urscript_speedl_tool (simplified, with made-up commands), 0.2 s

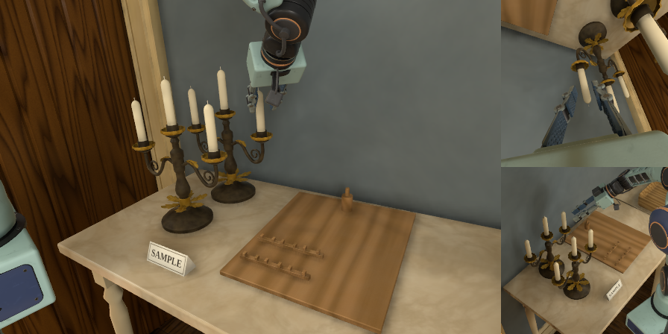R 19 142 753, -15 61 78, -98 0 -20, 37. Camera 428, -3 37 93, 100 8 0

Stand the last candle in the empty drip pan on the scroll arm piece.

speedl(in_tool([-0.008, 0.118, -0.171, 0.00, 0.00, 0.00]), a=5)
rq_move(187)
